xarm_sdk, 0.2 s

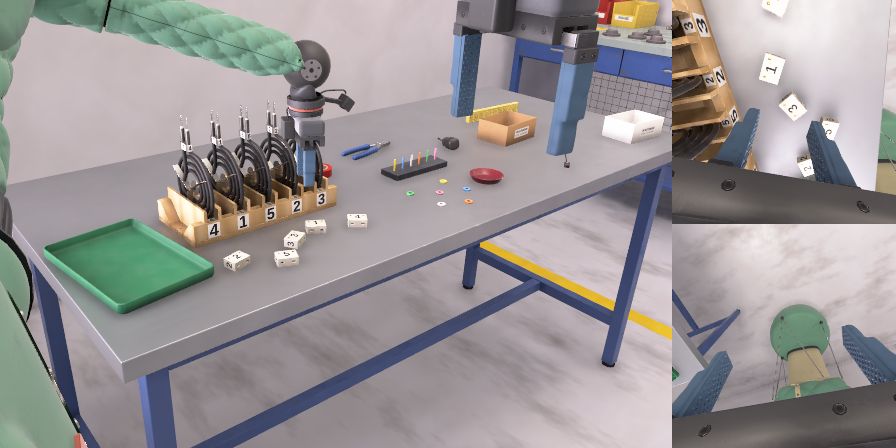R 543 20 433, 0 0 -100, 0 -100 0, 110. L 678 657 137, 0 0 -100, -26 -97 0, 48. Camera 139 -377 590, 46 78 -43, 87 -50 2
right.set_servo_cartesian([543.1, 19.6, 432.6, 179.9, 0.0, -0.1])
right.set_gripper_position(850)
left.set_servo_cartesian([678.2, 656.9, 136.5, -180.0, 0.1, -15.0])
left.set_gripper_position(374)

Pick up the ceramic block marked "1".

right.set_servo_cartesian([543.1, 19.8, 432.5, 180.0, 0.0, -0.1])
left.set_servo_cartesian([699.7, 668.3, 96.0, -179.6, -0.1, -17.5])
